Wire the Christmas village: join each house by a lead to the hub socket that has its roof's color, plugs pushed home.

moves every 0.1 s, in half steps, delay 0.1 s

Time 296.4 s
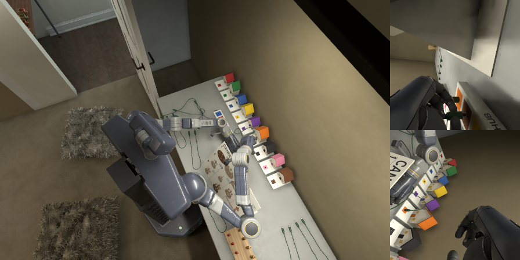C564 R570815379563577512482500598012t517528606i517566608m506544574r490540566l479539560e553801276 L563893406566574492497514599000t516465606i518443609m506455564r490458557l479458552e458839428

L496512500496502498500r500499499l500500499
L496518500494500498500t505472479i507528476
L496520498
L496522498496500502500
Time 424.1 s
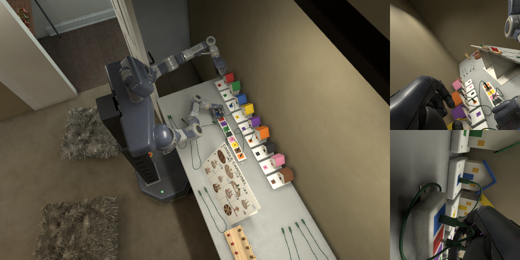C564 R539890466548555432582500557001t518534606i519556608m507544563r490542556l478541551e488838412 L532832511519587454467550580012t518472606i518435607m507456575r490459566l479461559e449817528

R500508498
R500508498
R500508498
R498508498500498500500
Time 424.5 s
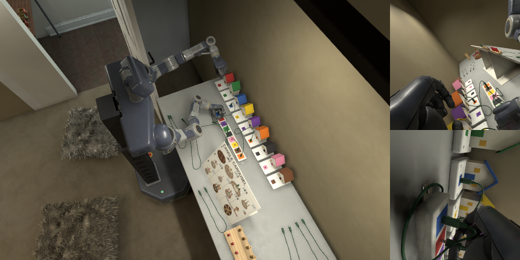C564 R539891466548555432582500557001t518534606i519556608m507544563r490542556l478541551e487838412 L532832511519587454467550580012t518472606i518435607m507456575r490459566l479461559e449817528

hold
hold
R498506496512500505500
R494506496525500508500
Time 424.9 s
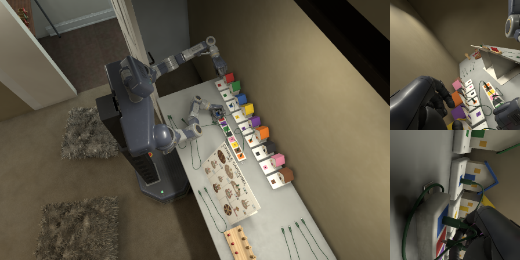C564 R539892467548556433582499558001t517534606i519556608m507544563r490542556l478541551e488839410 L532832511519587454467550580012t518472606i518435607m507456575r490459566l479461559e449817528

R494506496529498508500
R494506498529498508500
R494506498523498506500
R494508500516498505500
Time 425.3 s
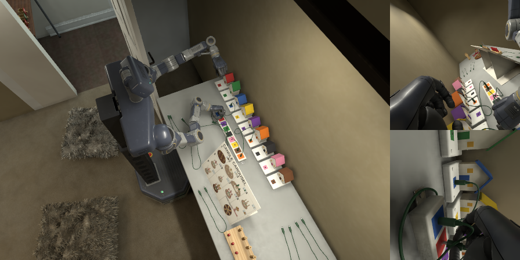C564 R538892467545571446582492557001t516534606i519556608m507544563r490542556l478541551e489843401 L532832511519587454467550580012t518472606i518435607m507456575r490459566l479461559e449817528

R496508500508500501500
R496506498
hold
hold
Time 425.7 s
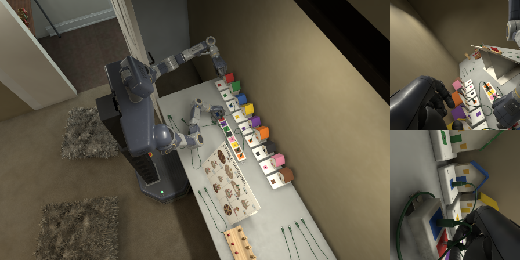C564 R538892467545574450582489557001t516534606i518556608m507544563r490542556l478541551e489844400 L532832511519587454467550580012t518472606i518435607m507456575r490459566l479461559e449817528

hold
R496506498t502510495i502490494m500501501r499501500l500501500
R496508500t504519489i504482488m500500502r499500501l500500501
Rt505527481i506475479
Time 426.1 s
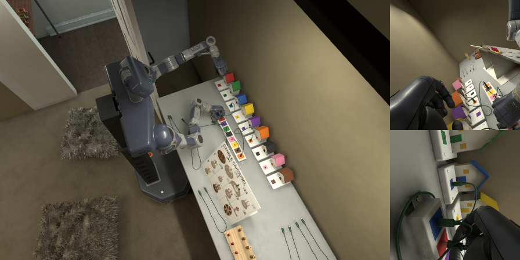C564 R538892467545574450582489557001t516535606i519556608m507545563r490542556l478541551e489844400 L532832511519587454467550580012t518472606i518435607m507456575r490459566l479461559e449817528

R496508498i507474479m500501500
R496512498502498500500t506528480m500501499r500501499l500501499
R496516498502498498500i507474478
R496516498m500500499
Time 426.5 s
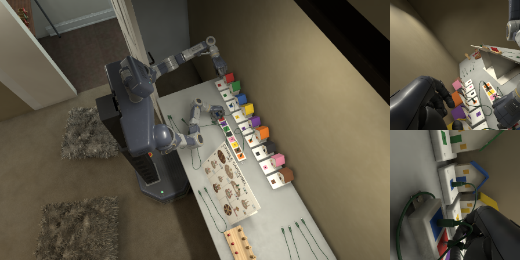C564 R537893467545574451581488557000t515536606i518557609m507545564r490542557l478542551e489844400 L532832511519587454467550580012t518472606i518435607m507456575r490459566l479461559e449817528

hold
hold
R498506498t506525482i506474479
R496494498t505522486i505477483m500500499r500501499
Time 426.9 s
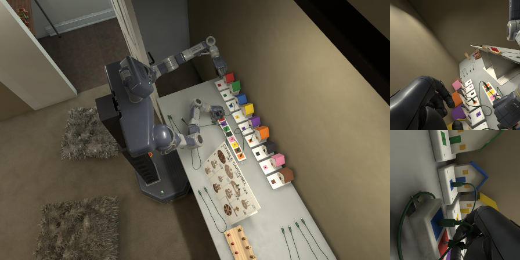C564 R537893467546574451581488557000t515536606i518557609m507545563r490543556l478542551e489844400 L532832511519587454467550580012t518472606i518435607m507456575r490459566l479461559e449817528

R498472498t504518489i504480487
R498450498t503515492i503484490l500500499
R498442496t503510495i502488494r500500499e518488497
R498446496t502508496i501490495
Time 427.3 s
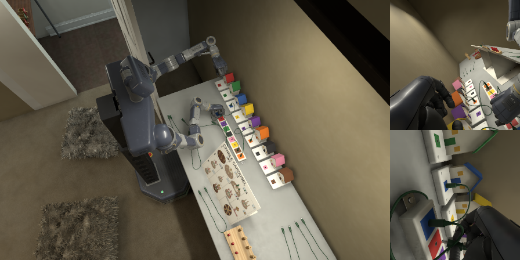C564 R537885468546574451581488558000t516535606i519556609m507545562r490544555l478542550e490843398 L532832511519587453467550580012t518472606i518435607m507456575r490459566l479461559e449817528

R500468498i501491495l501500500
R500492498
Rt502508496i502492495r500500501
Rm500500501
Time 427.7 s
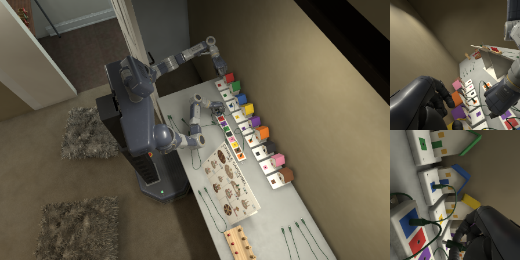C564 R537879468546574451581488558001t517534607i518555609m507545562r490543555l478542550e492843398 L532832511519587454467550580012t518472606i518435607m507456575r490459566l479461559e449817528

R498496498l500500501
R494470500504500502500t501508497i501492496
R484442505508498505500
R461428515519494517500
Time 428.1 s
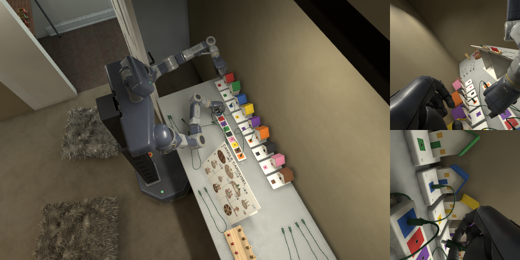C564 R536875468545576453581488558001t517534607i519555609m507545563r490543556l478542551e492842398 L532832511519587454467550580012t518472606i518435607m507456575r490459566l479461559e449817528

R438426525530490528500
R426448530539488537500t501509496i502491495
R422476534541486541500
R425506538542484545500
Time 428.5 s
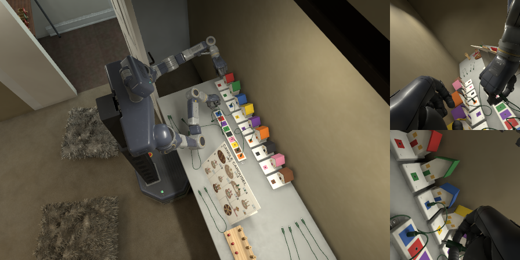C564 R522862475529593477578491561001t517534607i519555609m507545563r490543556l478542551e490845396 L532832511519586453467550580012t518472606i518435607m507456575r490459566l479461559e449817528

R431530537542482547500
R441550537540482545500
R446566534536482545500
R454586532531482544500e471524460
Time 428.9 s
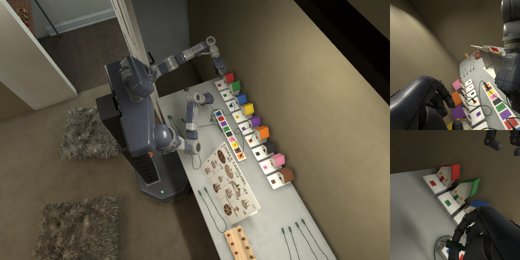C564 R507869486497600508572496570001t517534607i520555609m507545563r490543556l478542551e482851389 L532832511519587454467550580012t518472606i518435607m507456575r490459566l479461559e449817528

R460600529529484540500e475518464
R470608524525486534500
R477606520520488527500
R487586509513494515500
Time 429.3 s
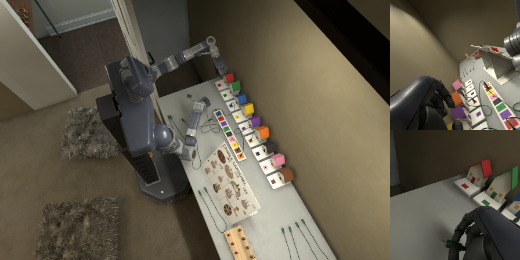C564 R498890493468591526564501577001t517534607i520555609m507545563r490543556l478542551e477854383 L532832511519587454467550580012t518472606i518435607m507456575r490459566l479461559e449817528

R494564500506498506500
R498536498
R500512498500500500500
R500502496
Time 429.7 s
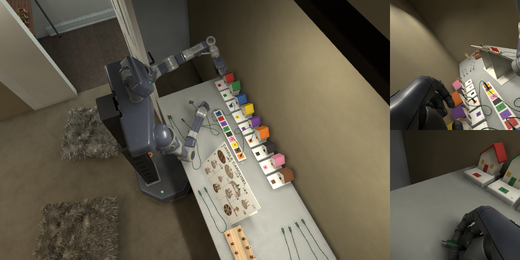C564 R497900494463588529562500578001t517534607i520555609m507545563r490543556l478542551e476854383 L532832511519587454467550580012t518472606i518435607m507456575r490459566l479461559e449817528

hold
R500504498
R500508498
R498514498
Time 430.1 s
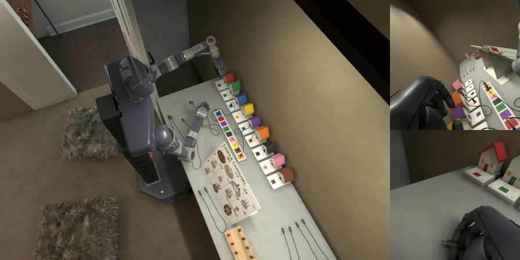C564 R497901494463588529562500578001t517534607i520555609m507545563r490543556l478542551e476854383 L532832511519587454467550580012t518472606i518435607m507456575r490459566l479461559e449817528

R498516498
R500512498
R500510498
hold
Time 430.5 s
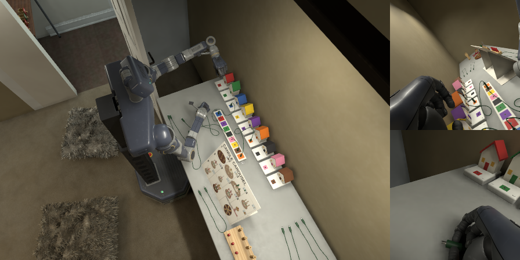C564 R497902494464589529562500578001t517534607i520555609m507545563r490543556l478542551e476854383 L532832511519587454467550580012t518472606i518435607m507456575r490459566l479461559e449817528

hold
R500502498500500500500
hold
hold
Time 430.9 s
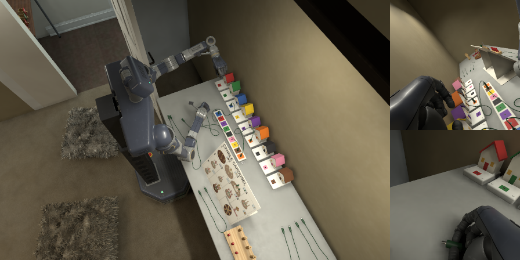C564 R497902494465589529563499578001t517534607i520555609m507545563r490543556l478542551e476854383 L532832511519587454467550580012t518472606i518435607m507456575r490459566l479461559e449817528

hold
R500500498500500500500
hold
hold
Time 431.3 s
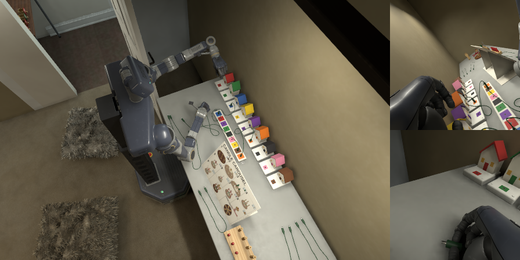C564 R497902494465589529563500578001t517534607i520555609m507545563r490543556l478542551e476854383 L532832511519587454467550580012t518472606i518435607m507456575r490459566l479461559e449817528

R498502498
hold
Rt501505498i500495497
Rt500501500i500499500
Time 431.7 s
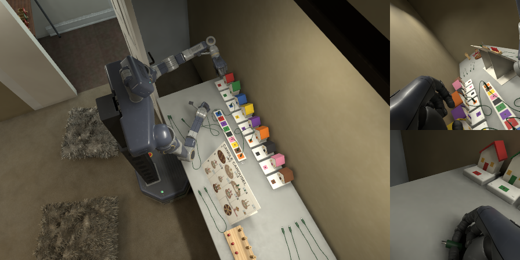C564 R497902494465589529563500578001t517534607i520555609m507545563r490543556l478542551e476854383 L532832511519587454467550580012t518472606i518435607m507456575r490459566l479461559e449817528

Rt500499500i500501500
Rt500497500i500503500
Rt500496500i500504499
Rt500493501i499509499m500499502r500499502l500499502
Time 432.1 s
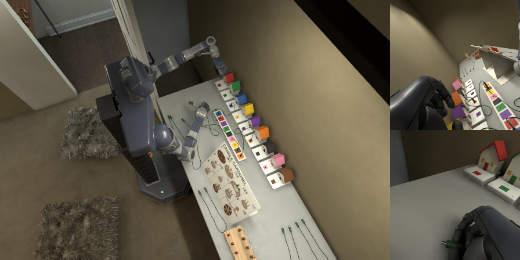C564 R497902494465589529563500578004t517532607i519558609m507545563r490543556l478542551e476854383 L532832511519587454467550580012t518472606i518435607m507456575r490459566l479461559e449817528

Rt500495500i499508499m500499506r500498503l500499503
Rt500499499i499505499r500498507l501497507
Rm500500506r500499504l501498505
R500502498m500500506l501498507
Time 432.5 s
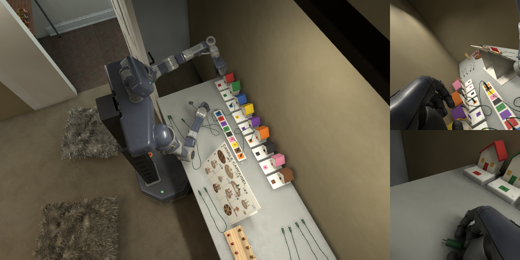C564 R497902494465589529563499578013t517527607i518566608m507544568r490541561l478540555e476854383 L532832511519587454467550580012t518472606i518435607m507456575r490459566l479461559e449817528

Rr500500502l501500506
Rl501500506
R500496498500498502500r500500502l500501505
R502484494500498506500m500500501r500500502l500500503
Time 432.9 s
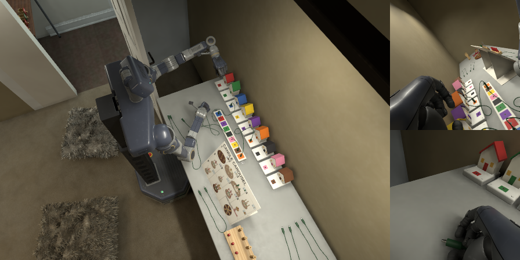C564 R497902494465589529563499578012t517528606i518566608m507544573r490541564l479539562e476854383 L532832511519587454467550580012t518472606i518435607m507456575r490459566l479461559e449817528

R509466489
R519448483r500499501l500500499
R524440478r500499501
R526446476l500500498
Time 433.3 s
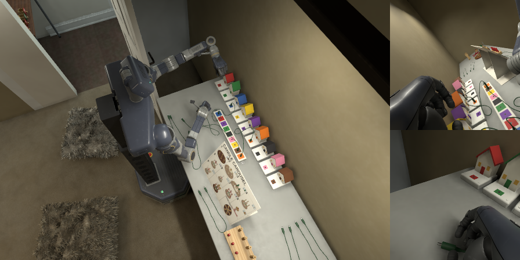C564 R500893492463588529562501578011t517529606i518566608m507544574r490541566l479539564e477854381 L532832511519587454467550580012t518472606i518435607m507456575r490459566l479461559e449817528

R524456478l500500498
R521462482
R515470489l500500498
R506486494
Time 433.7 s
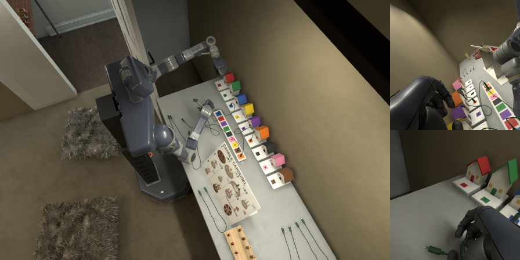C564 R505883487463588529562501578011t517529606i518566608m507544574r490540566l478539562e478854381 L532832511519587454467550580012t518472606i518435607m507456575r490459566l479461559e449817528

hold
Rl501500499
hold
R500500496500506500500
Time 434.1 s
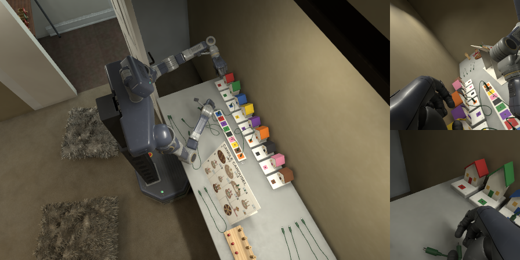C564 R505882487463588529562501579011t517529606i518566608m507544574r490540566l479539560e478854381 L532832511519587454467550580012t518472606i518435607m507456575r490459566l479461559e449817528

R499496488500520502500
R496492480500536502500
R496490476500548502500
R496490474500554502500
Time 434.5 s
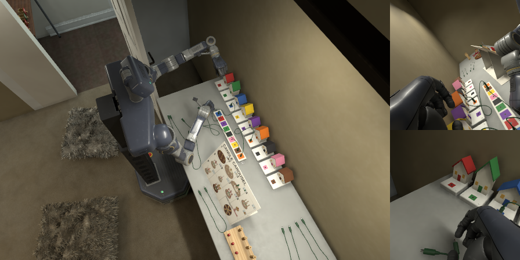C564 R505881484469588537579502561011t517529606i518566608m507544574r490540566l479539560e471856378 L532832511519587453467550580012t518472606i518435607m507456575r490459566l479461559e449817528

R498490476500556502500
R498490478500558500500
R498490480500558498500
R500490480500558498500
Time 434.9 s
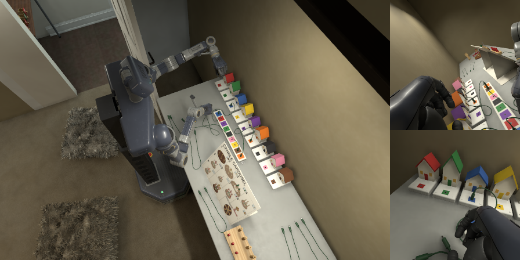C564 R506878480487588546597503523011t517529606i518566608m507544574r490540566l479539560e465858377 L532832511519587453467550580012t518472606i518435607m507456575r490459566l479461559e449817528

R501492482500558498500
R501498488500558498500
R504508494498556496500
R504518500498546496500
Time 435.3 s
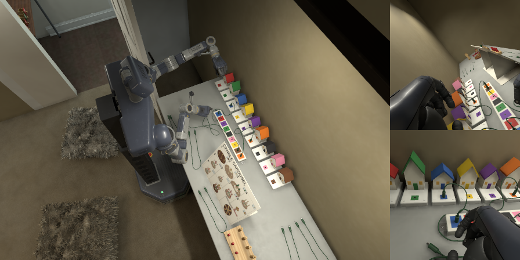C564 R507878477509588546598501480011t517529606i518566608m507544574r490540566l479539560e468856383 L532832511519587454467550580012t518472606i518435607m507456575r490459566l479461559e449817528

R504528506500528498500
R504528506500514500500
R502516502
hold
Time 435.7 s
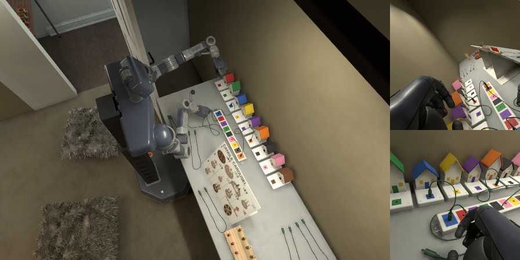C564 R508883479516588544594500466011t517529606i518566608m507544574r490540566l479539560e470855388 L532832511519587454467550580012t518472606i518435607m507456575r490459566l479461559e449817528

hold
R503516512
R510534527
R513550539
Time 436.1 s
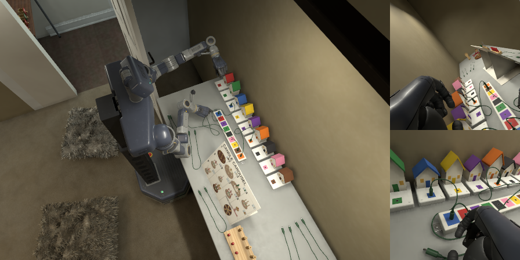C564 R509886482516588544594500466011t517529606i518566608m507544574r490540566l479539560e471854390 L532832511519587454467550580012t518472606i518435607m507456575r490459566l479461559e449817528

R513562539
R510566529e517484533
R507562517e514488525
R503548508500500500500
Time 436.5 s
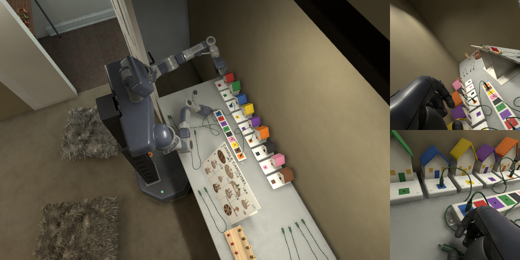C564 R512900489516588544594500466011t517529606i518566608m507544574r490540566l479539560e474851397 L532832511519587454467550580012t518472606i518435607m507456575r490459566l479461559e449817528

R500532502
R498516498i499500500
hold
hold
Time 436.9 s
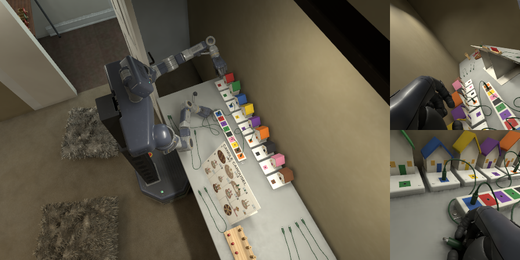C564 R512903490516588544594500466011t518529606i517565608m507544574r490540566l479539560e474851398 L532832511519587454467550580012t518472606i518435607m507456575r490459566l479461559e449817528

R502508496t500499500
Rt500504500i500496500
R502506496t500505500i501495500
R502506496500500500500
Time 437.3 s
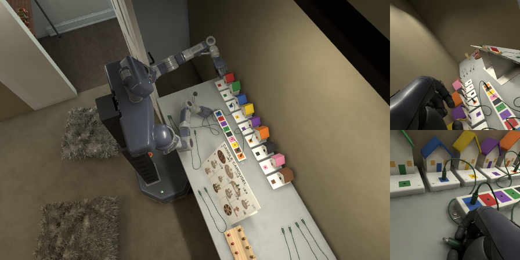C564 R512903489516588544594500466007t518531606i518562608m507544574r490540566l479539560e474851398 L532832511519587454467550580012t518472606i518435607m507456575r490459566l479461559e449817528

R500504496i501495500
R498502498i501495500
Rt499502500i500495500
Rt500499499i500499499
